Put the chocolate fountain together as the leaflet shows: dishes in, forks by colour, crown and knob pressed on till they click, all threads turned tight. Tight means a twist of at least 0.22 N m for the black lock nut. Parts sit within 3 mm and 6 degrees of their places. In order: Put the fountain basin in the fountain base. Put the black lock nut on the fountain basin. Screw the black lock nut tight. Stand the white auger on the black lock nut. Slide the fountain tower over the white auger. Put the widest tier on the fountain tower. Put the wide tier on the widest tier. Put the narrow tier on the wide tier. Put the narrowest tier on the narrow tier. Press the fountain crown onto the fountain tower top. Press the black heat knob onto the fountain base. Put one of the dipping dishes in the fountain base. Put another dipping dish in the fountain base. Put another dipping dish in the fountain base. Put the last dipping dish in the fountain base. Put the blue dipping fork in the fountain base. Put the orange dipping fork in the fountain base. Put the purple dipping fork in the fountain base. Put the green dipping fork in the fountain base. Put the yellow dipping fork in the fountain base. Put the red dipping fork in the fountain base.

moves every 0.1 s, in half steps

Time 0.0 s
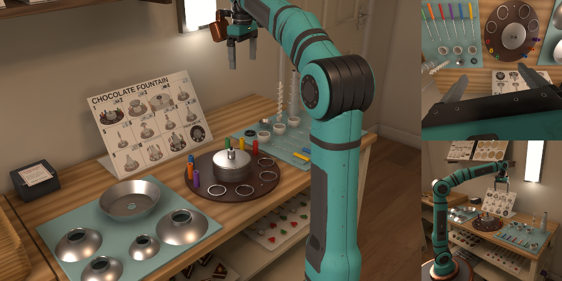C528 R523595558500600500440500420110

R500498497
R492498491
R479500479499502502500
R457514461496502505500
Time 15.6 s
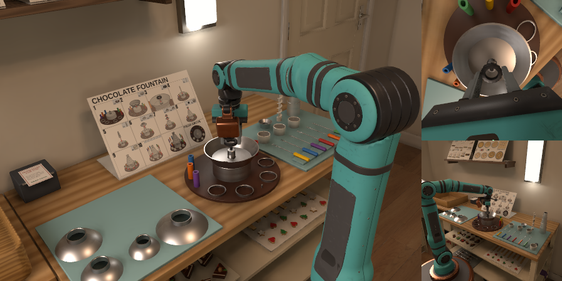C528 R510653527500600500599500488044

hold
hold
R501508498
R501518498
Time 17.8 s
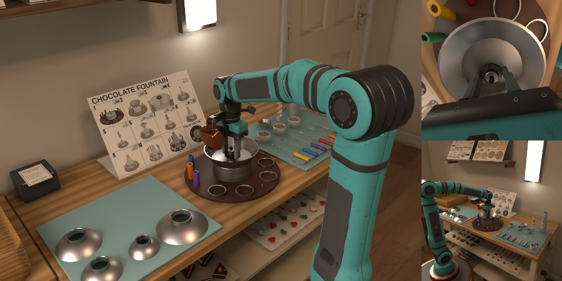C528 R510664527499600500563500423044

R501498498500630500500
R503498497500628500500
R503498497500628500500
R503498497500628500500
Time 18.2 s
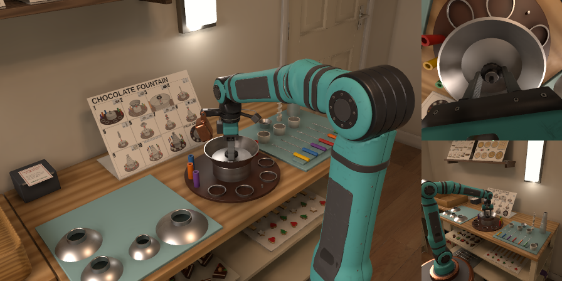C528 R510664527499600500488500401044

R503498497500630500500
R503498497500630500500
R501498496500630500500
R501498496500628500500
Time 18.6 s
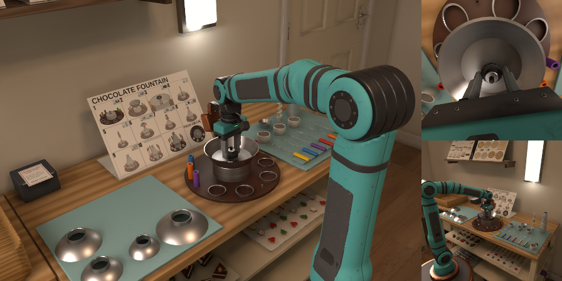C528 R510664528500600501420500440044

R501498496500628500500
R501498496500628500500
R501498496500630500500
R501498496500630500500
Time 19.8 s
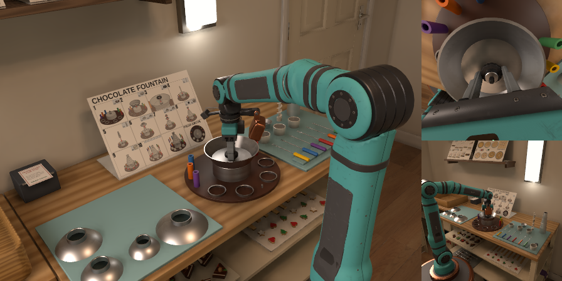C528 R510664527501600500521500598044

R500498497500610500500
R500498497500590500500
R500498497500556500500
hold
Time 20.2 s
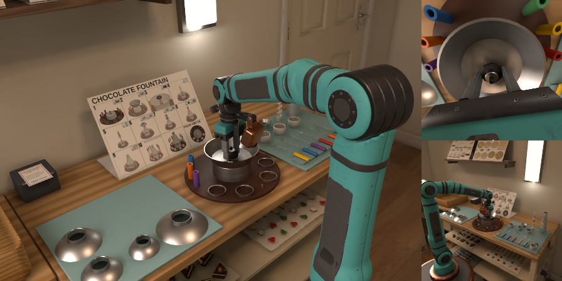C528 R510664527501600499566500575044

hold
hold
hold
R500498497500500500510
hold
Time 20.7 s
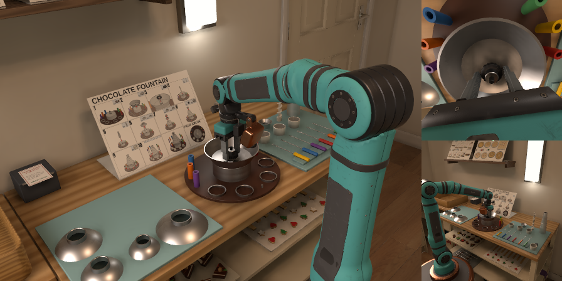C528 R510664527501600499567500574054

hold
hold
R501496498500488500500
R501496498500464500500
R501498498502434501500
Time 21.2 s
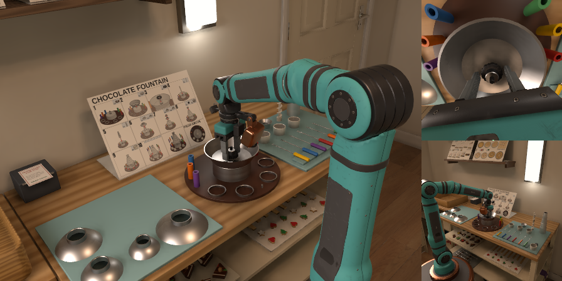C528 R510664527501600499561500580054

R500498497502406501500
R500498497500388500500
R500498497500378500500
R501498498500376500500
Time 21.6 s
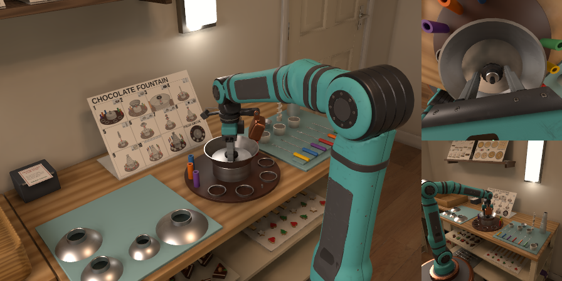C528 R510664527501600500500500600054

R501498498500376500500
R501496498500376500500
R501498498502376501500
R501498498502376501500
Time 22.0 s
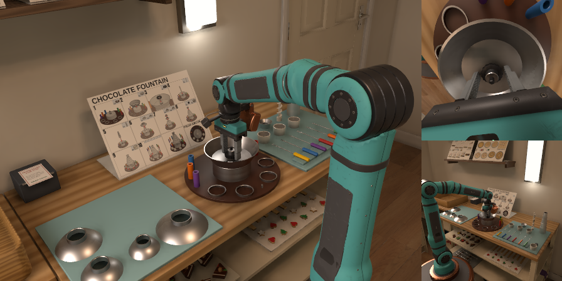C528 R510664527501600500437501578054

R501498498502378501500
R500498497500378500500
R500498497500376500500
R501498498500376500500
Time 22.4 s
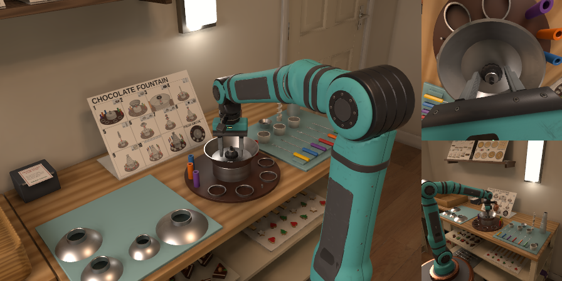C528 R510664527500600500400500502054

R501496498500376500500
R501496498500378500500
R500498497499376502500
R501498498499376502500
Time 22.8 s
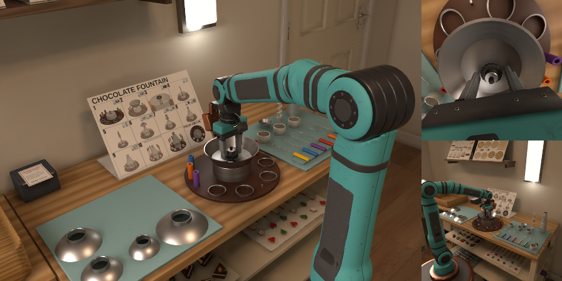C528 R510664527500600500427500432054

R501498498499376502500
R501498498502378501500
R500498497502378501500
R500498497500376500500
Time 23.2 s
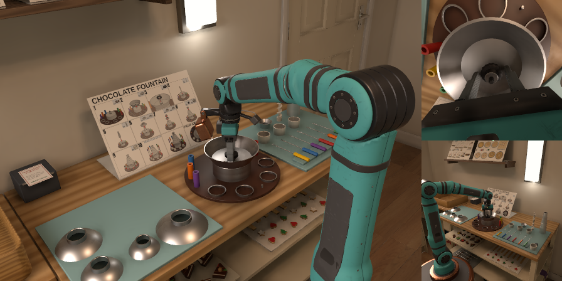C528 R510664527500600500486500401054

R500498497500376500500
R501498498500386500500
R501498498500402500500
R501496498498430499500
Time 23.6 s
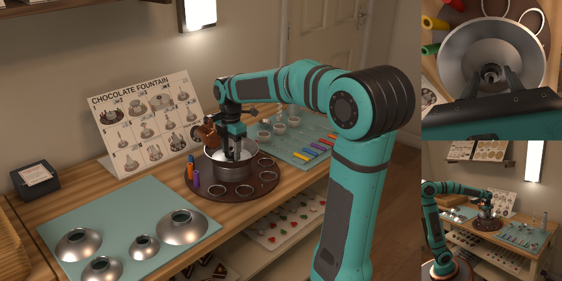C528 R510664527499600500563501422054

hold
R501498498500488500500
hold
hold
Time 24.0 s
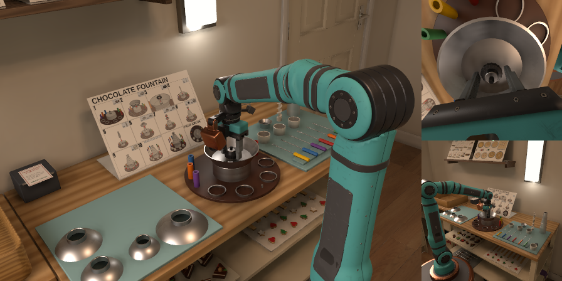C528 R510664527500600500574500433054

R500498497500500500500
R500498497500500500480
hold
hold
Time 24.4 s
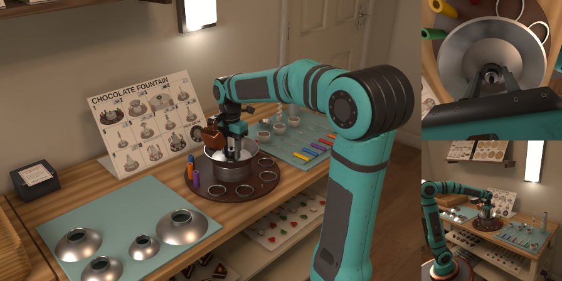C528 R510664527500600500574500433044

hold
R501498498500512500500
R501498498500536500500
R501498498500566500500
R501498498500594500500
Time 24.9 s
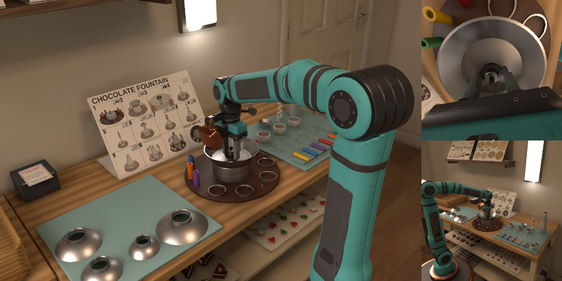C528 R510664527500600500560500420044

R501498498500612500500
R503498497500622500500
R503498497500624500500
R503498497500624500500
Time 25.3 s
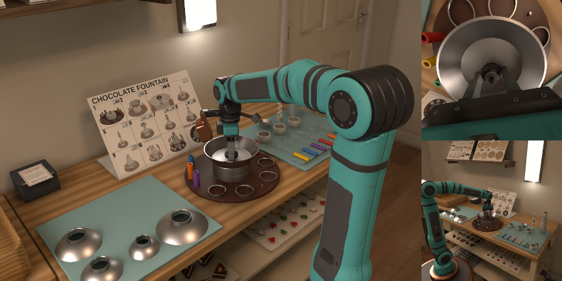C528 R509664527499600500502500400044

R503498497500624500500
R503498497500624500500
R501498496500624500500
R501498496500624500500
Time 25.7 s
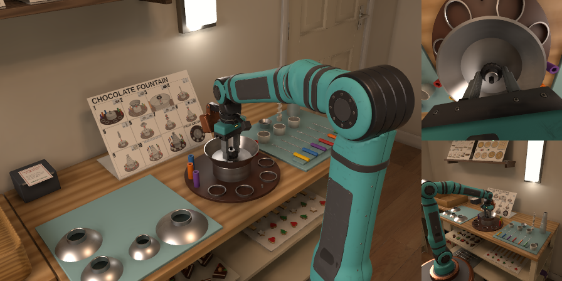C528 R510664528499600501425500434044

R502498494500624500500
R502498494500624500500
R502498494500624500500
R501498496498624499500
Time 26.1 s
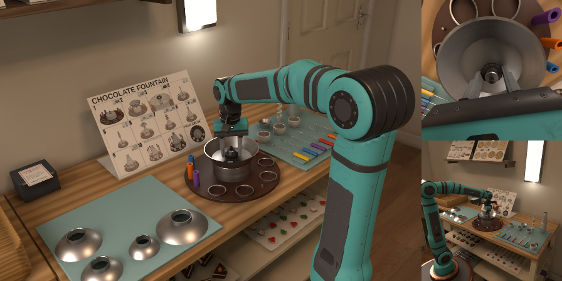C528 R510664528500600501400500506044

R500498494498624499500
R500498494500624500500
R500498494500624500500
R500498494499624502500
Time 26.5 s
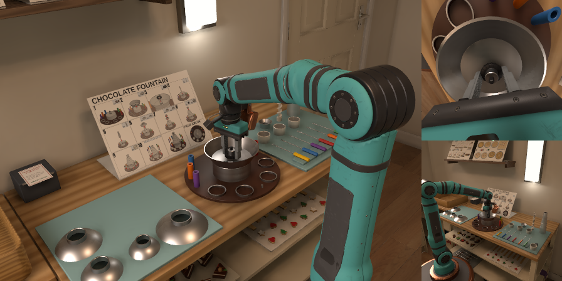C528 R510664528501600501426500567044

R500498494499624502500
R500498494499624502500
R498496496499624502500
R498496496500624500500
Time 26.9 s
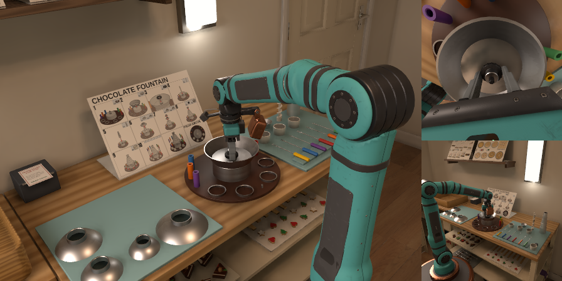C528 R510664527501600500504500600044

R498496496500616500500
R498496496500598500500
R500496497499570502500
R500496497500538500500
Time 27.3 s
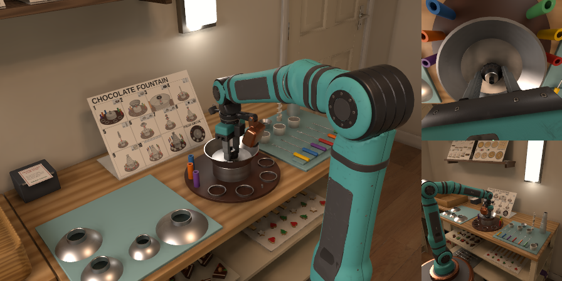C528 R510664527501600500562500579044

hold
hold
hold
R500496497500500500510
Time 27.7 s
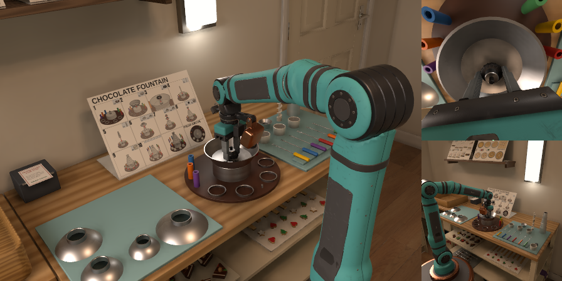C528 R510664527501600500567500574044

hold
hold
hold
R498498499502496501500
R498498499502476501500
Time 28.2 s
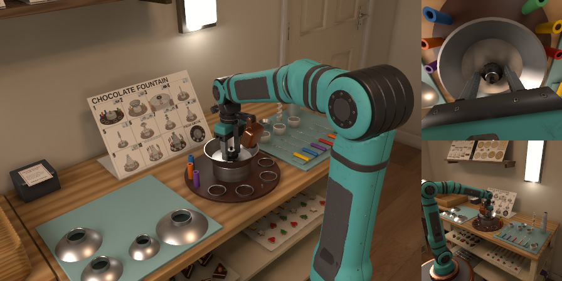C528 R510664527501600500566500575054

R501498498500450500500
R501498498500418500500
R501498498500396500500
R501498498500382500500
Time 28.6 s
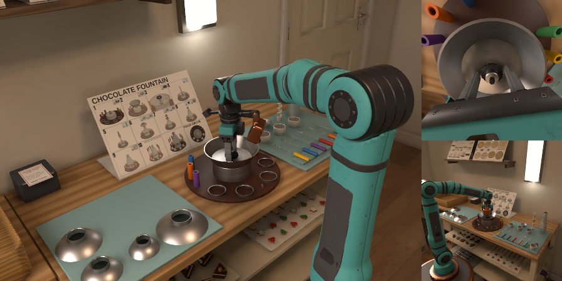C528 R510664527501600500529500596054

R501498498500378500500
R500498497500376500500
R500498497500376500500
R500498497500376500500
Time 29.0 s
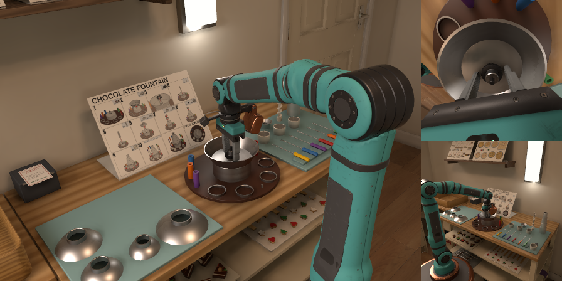C528 R510664527501600500454500589054

R501498498500376500500
R501498498502376501500
R501498498502376501500
R501496498502378501500
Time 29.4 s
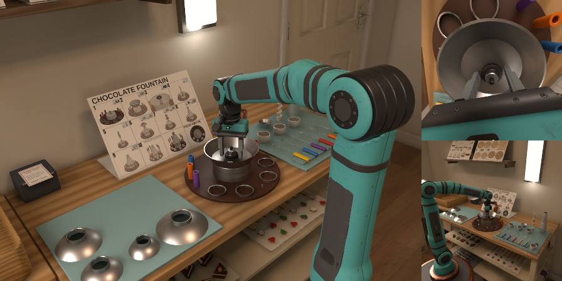C528 R510664527500600501402500521054

R501496498500378500500
R501498498500376500500
R500498497500376500500
R500498497500376500500
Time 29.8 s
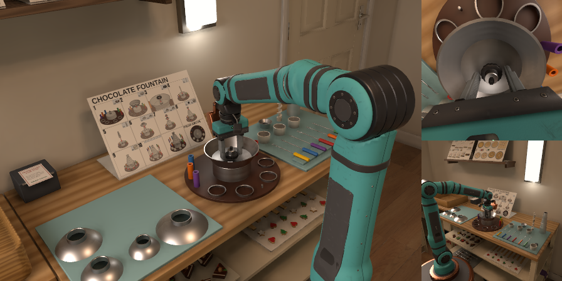C528 R510664527500600501415500447054

R500498497499378502500
R501498498499376502500
R501498498499376502500
R501498498500376500500
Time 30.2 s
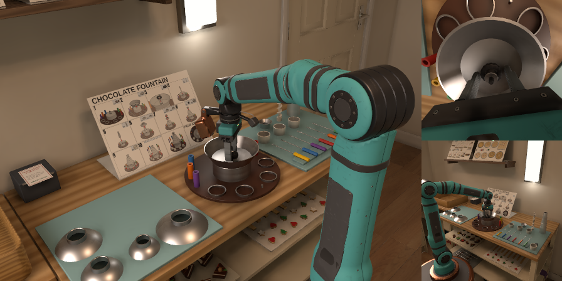C528 R510664527499600500477500403054

R501498498500378500500
R501498498500378500500
R501498498500380500500
R500496497500394500500
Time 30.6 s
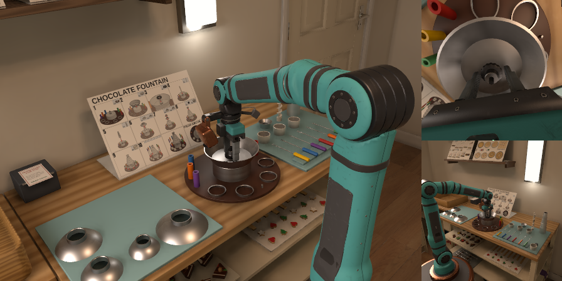C528 R510664527500600500550500414054

R500496497500414500500
R500498497500446500500
R501498498
hold
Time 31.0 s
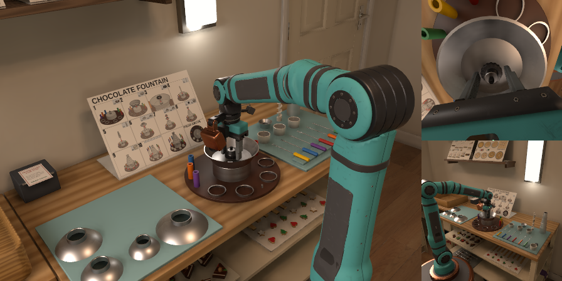C528 R510664527500600500575500434054

hold
hold
R501498498500500500480
hold
hold
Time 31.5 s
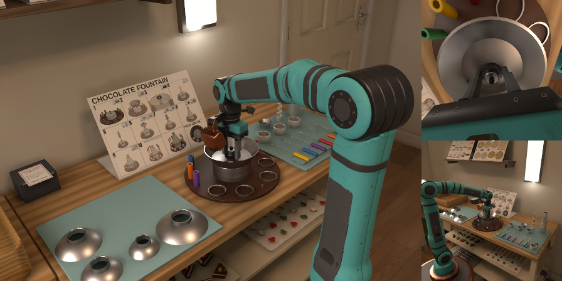C528 R510664527500600500575500434044

hold
R500498497500514500500
R500498497500536500500
R500498497500566500500
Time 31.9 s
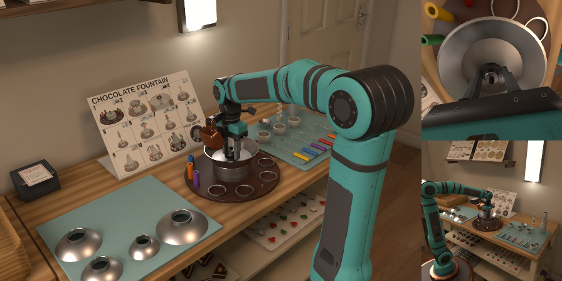C528 R510664527500600500565500424044

R501498498500594500500
R501498498500612500500
R503498497500622500500
R503498497500624500500
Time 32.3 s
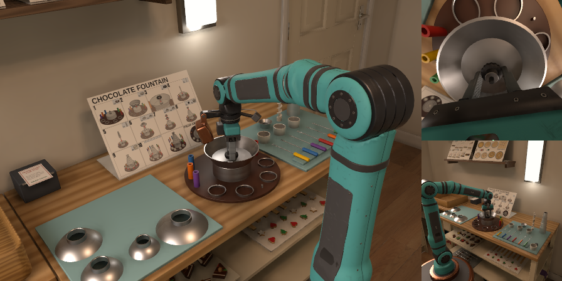C528 R510664527499600500501500400044

R501498496500624500500
R501498496500622500500
R501498496500622500500
R501498496500624500500
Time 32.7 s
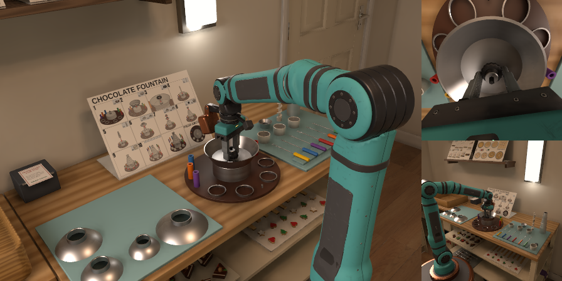C528 R510664528500600500431500427044

R501498496500624500500
R501498496500624500500
R501498496500624500500
R501498496500624500500
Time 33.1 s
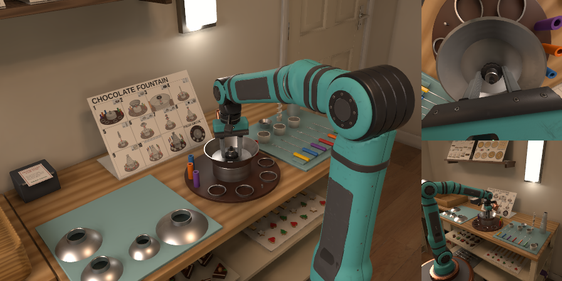C528 R510664528500600501401500487044

R501498496500624500500
R501498496500624500500
R501498496500624500500
R500498494500624500500
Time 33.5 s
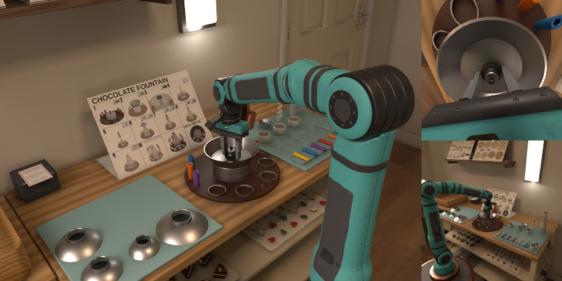C528 R510665528500600501426500568044

R500498494500622500500
R500498494500622500500
R500498494500624500500
R498498496500624500500
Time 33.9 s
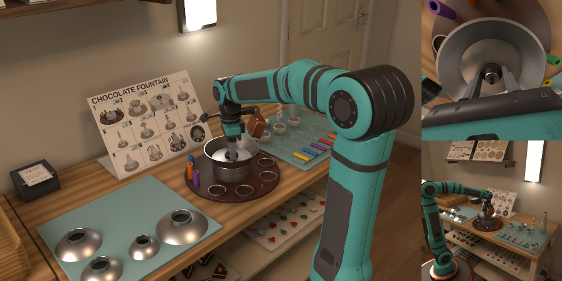C528 R510665527501600500495500600044

R500498497500624500500
R500498497500614500500
R500498497500598500500
R500498497500570500500
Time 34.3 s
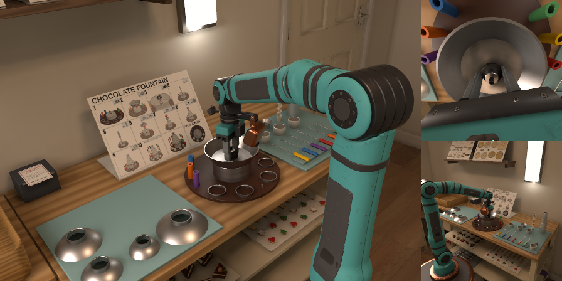C528 R510665527501600500559500581044

R500498497500538500500
hold
hold
hold
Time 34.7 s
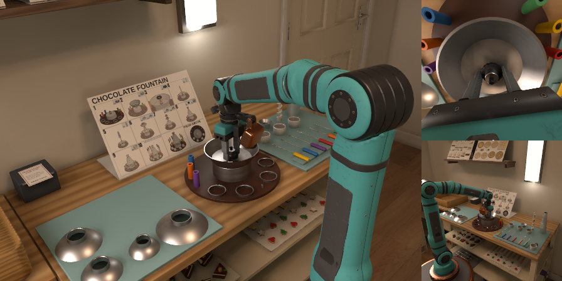C528 R510665527501600500567500574044

R500498497500500500510
hold
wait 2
R501498498500496500500
R501498498500476500500
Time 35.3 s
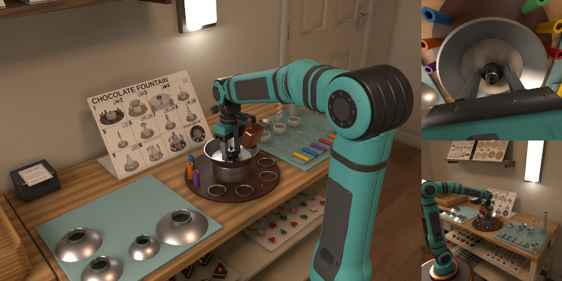C528 R510665527501600499567500575054

R500498497500450500500
R500496497500418500500
R500496497500396500500
R501498498502382501500
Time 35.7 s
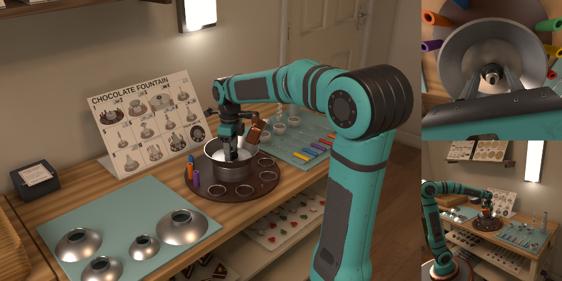C528 R510665527501600499529500596054

R501498498502378501500
R501498498500376500500
R501498498500376500500
R501498498500376500500
